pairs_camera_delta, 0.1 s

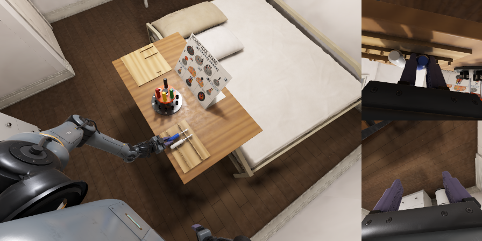R 77 528 699, -24 41 88, 27 90 -35, 80. L -75 129 1002, 64 -15 75, -53 -79 30, 23. Base. Camera 1014, 0 -36 -93

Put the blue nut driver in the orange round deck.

R: position x=+0 y=+0 z=+0 | L: position x=+0 y=-6 z=-14 rotation rx=+0.0 ry=+0.1 rz=+0.0 grip=-23 | base forward=+0 left=+0 turn_left=+0.0
